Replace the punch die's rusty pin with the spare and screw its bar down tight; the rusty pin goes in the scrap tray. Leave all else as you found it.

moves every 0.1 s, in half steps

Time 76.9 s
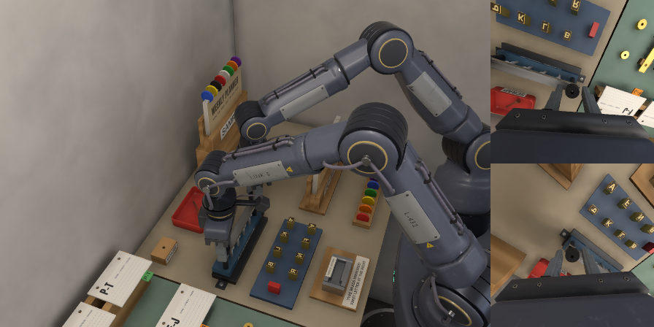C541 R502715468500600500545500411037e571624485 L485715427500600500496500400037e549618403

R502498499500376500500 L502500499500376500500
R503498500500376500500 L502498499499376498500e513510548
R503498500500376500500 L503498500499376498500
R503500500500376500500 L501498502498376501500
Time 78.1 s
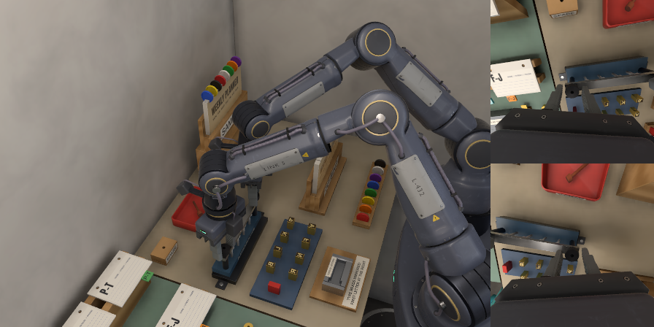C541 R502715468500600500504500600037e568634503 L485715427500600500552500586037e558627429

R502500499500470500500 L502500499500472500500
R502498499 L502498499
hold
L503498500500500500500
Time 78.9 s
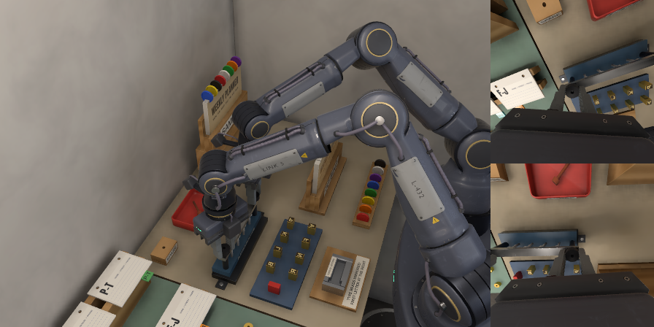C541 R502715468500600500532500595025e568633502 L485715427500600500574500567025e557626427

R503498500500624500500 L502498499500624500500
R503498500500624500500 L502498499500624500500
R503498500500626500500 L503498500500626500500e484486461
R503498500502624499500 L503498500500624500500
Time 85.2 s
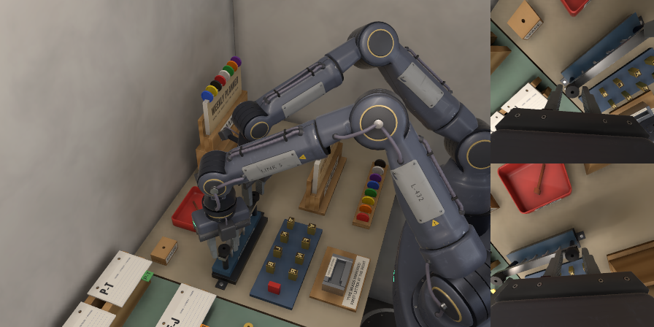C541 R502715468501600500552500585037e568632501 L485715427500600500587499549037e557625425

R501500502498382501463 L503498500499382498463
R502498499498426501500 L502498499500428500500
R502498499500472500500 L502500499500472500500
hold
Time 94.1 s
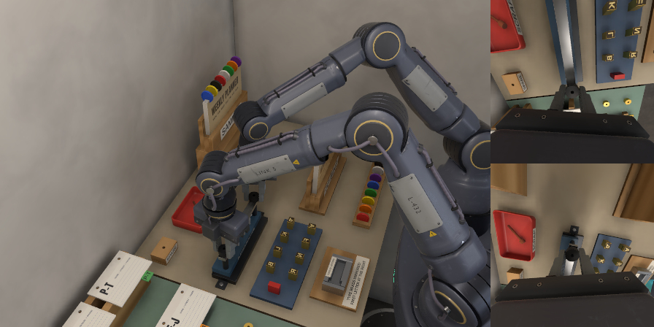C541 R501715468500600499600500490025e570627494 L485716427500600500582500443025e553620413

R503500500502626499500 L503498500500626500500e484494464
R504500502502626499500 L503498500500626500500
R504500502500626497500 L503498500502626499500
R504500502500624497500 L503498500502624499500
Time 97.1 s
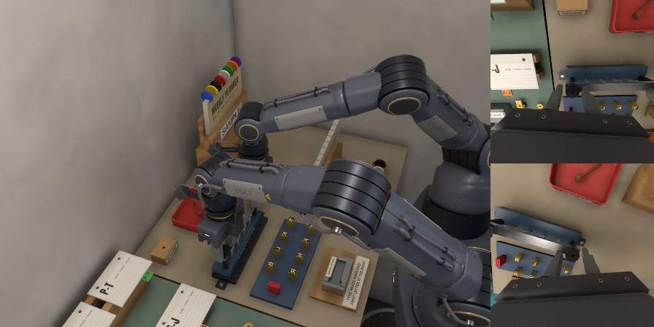C541 R501716468500600500499500600037e573627453 L485716427500600500548500588037e538625379

R501498502500460500500 L501498502500460500500
R503498500500424500500 L503500500500422500500
R503498503500404500500 L503498500500404500500
R503498500500398500500 L503498500500400500500
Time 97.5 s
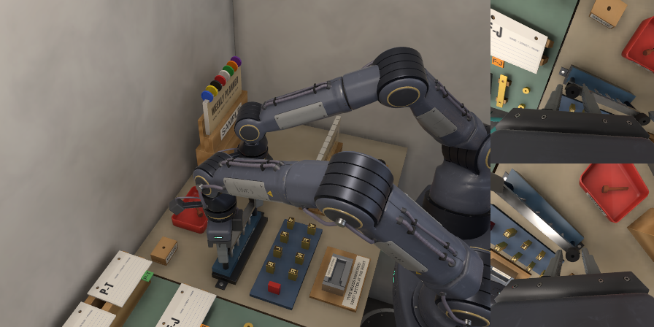C541 R502716468500600500448500585037e573625458 L485716427500600500496500600037e539623381

R501498502500400500500 L501498502500398500500
R503498500500398500500 L503498500500398500500
R501498502500398500500 L503498500498398501500
R503498500500404500500 L503498500497404500500
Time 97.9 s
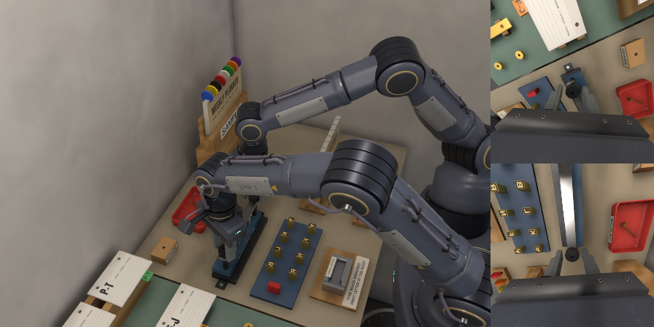C541 R501716468500600500407500537037e573624465 L485716427500600500437500578037e541621385

R503498500498438501500 L501498502500438500500
L501498502500476500500
hold
R502500499500500500463 L503500500500500500463
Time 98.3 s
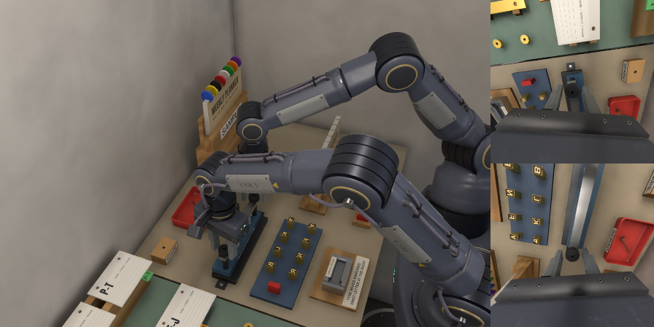C541 R502716468500600500401500511037e573623468 L485716427500600500418500557037e542621387

hold
hold
hold
hold
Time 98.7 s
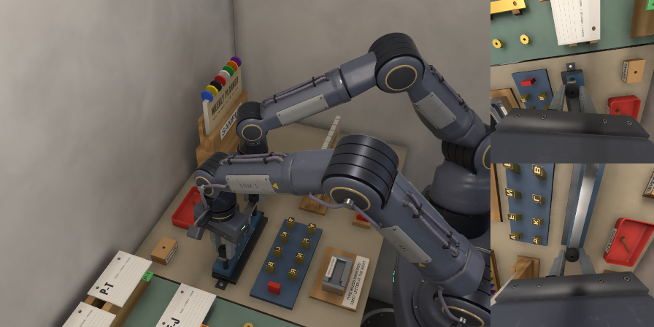C541 R501716468500600500401500510025e573623467 L485716427500600500418500557026e542621387

hold
R503498500500504500500 L503498500500504500500
R503498500500522500500 L503498500500520500500
R503498500500544500500 L503498500500544500500
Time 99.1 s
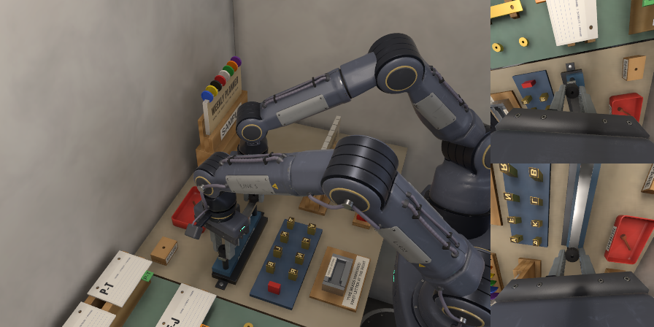C541 R501716468500600500402500519025e573623467 L485716427500600500423500564025e542621387

R503498500500570500500 L503498500500572500500
R503498500500592500500 L503498500500592500500e492508486
R504498502500604500500 L503498500500602500500
R503498500500604500500 L503498500500604500500
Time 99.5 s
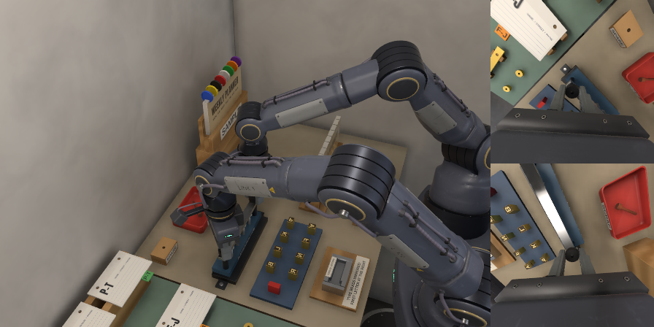C541 R501716468500600500426500567026e573624461 L485716427501600500467500595026e540622384

R503498500500604500500 L503498500500604500500
R503498500500602500500 L503498500500602500500
R503498500500584500500e496516467 L503498500500584500500
R503500500500562500500 L502498499500562500500
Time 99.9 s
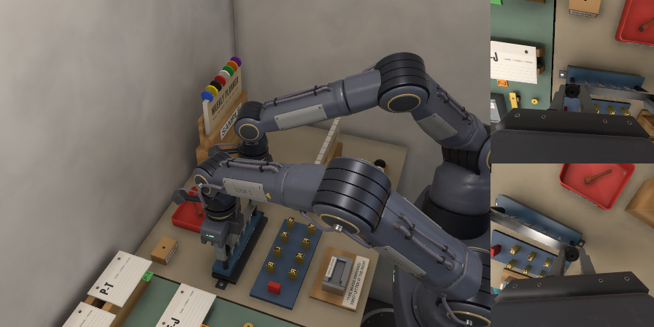C541 R502716468500600500489500599026e573626455 L485716427501600500538500592026e538625380

R503500500500534500500 L502498499500536500500
R503500500
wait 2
R503500500500502500519 L503498500500502500519
hold
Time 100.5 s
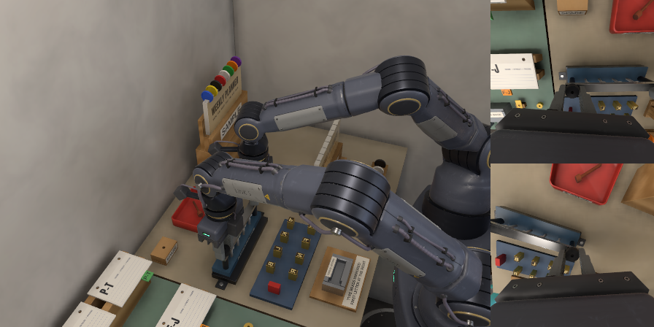C541 R502716468500600500498500600026e573627453 L485716427501600500547500588026e537625379

hold
hold
hold
hold
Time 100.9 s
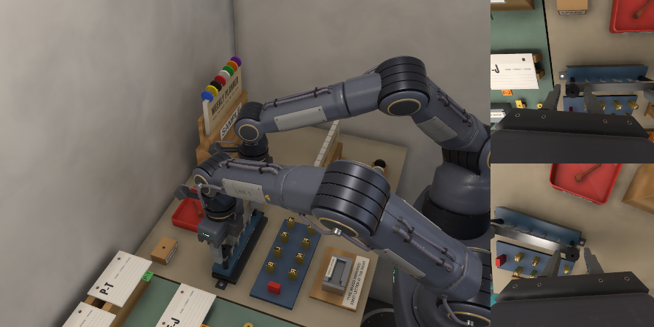C541 R502716468500600500499500600045e573627453 L485716427501600500548500588045e538625379

R501490502 L501490502
R501474502 L501476502
R504454499500496500515 L506456501501496502515
R512438496500488500500 L513438497501488502500
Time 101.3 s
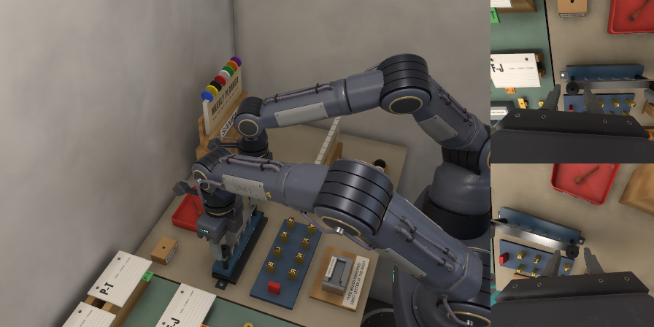C541 R502711468500600500498500600045e574626453 L485711427500600500547500588045e539624378

R522426492500478500500 L522426492500476500500
R531422490500468500500 L530422489500466500500
R530434489500466500500 L530432489500466500500
R525448490500470500500 L525446490500472500500
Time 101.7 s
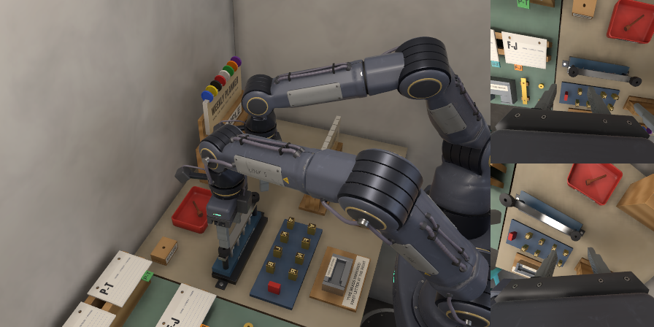C541 R507697466500600500479500598060e582618456 L490696425500600501528499596060e547617375

R516466495500480500500 L516468495499480498500
R509484498 L509486498
hold
hold
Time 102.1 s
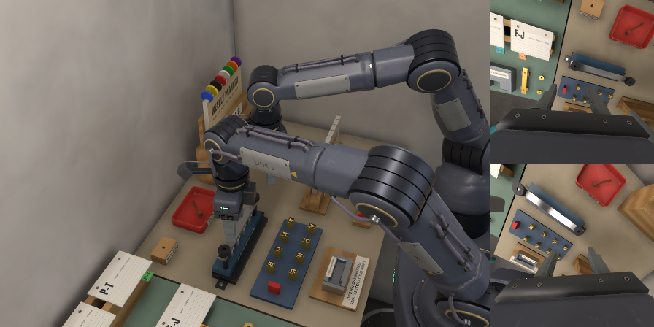C541 R508692465500600500470500595060e585616456 L492692424501600500520500598060e549615374

hold
hold
hold
hold
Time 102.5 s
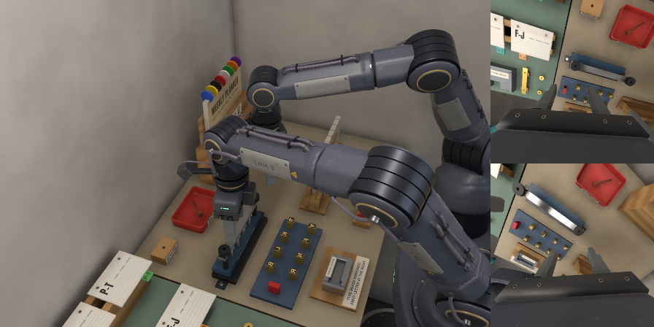C541 R508692465500600500470500595060e585616456 L492692424501600500520500598060e549615374

hold
hold
hold
hold
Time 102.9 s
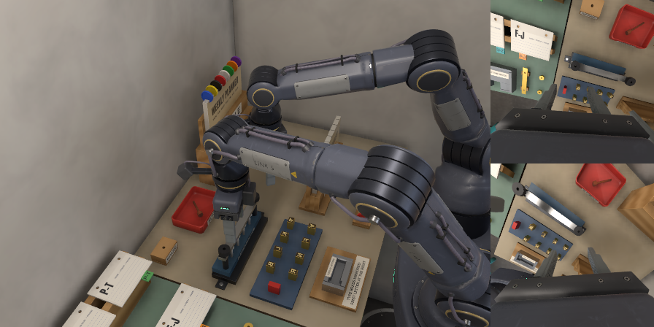C541 R508692465500600500470500595060e585616456 L492692424501600500520500598060e549615374

done
